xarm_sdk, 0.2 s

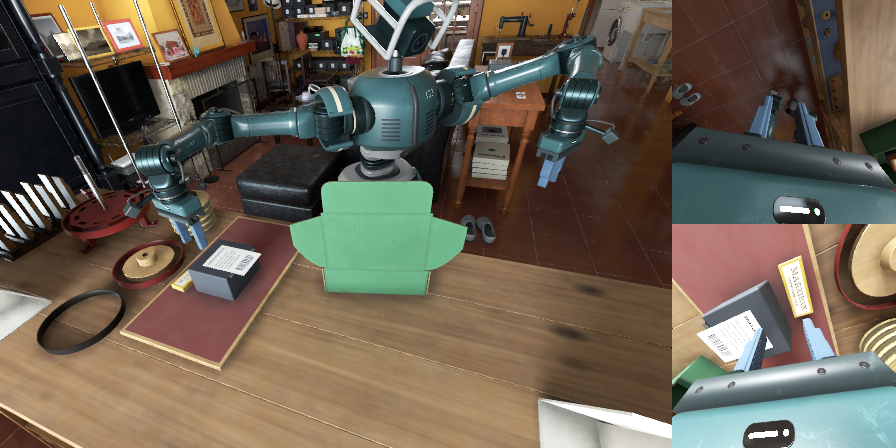R 251 -651 974, 4 5 -100, -79 -61 -6, 52. L 440 218 1014, -1 0 -100, 26 -97 0, 32. Base. Camera 956 -518 1450, -77 25 -59, 35 93 -6
right.set_servo_cartesian([251.3, -650.6, 974.2, -176.4, 0.6, -52.0])
right.set_gripper_position(399)
left.set_servo_cartesian([439.8, 218.2, 1013.8, 180.0, 0.4, 15.2])
left.set_gripper_position(248)
base.move(0.0, 0.0, 0.0)

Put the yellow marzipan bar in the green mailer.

right.set_servo_cartesian([249.4, -688.8, 973.2, -176.3, -0.1, -45.5])
left.set_servo_cartesian([439.9, 218.2, 1013.8, 180.0, 0.4, 15.2])
base.move(0.0, 0.3, 0.0)
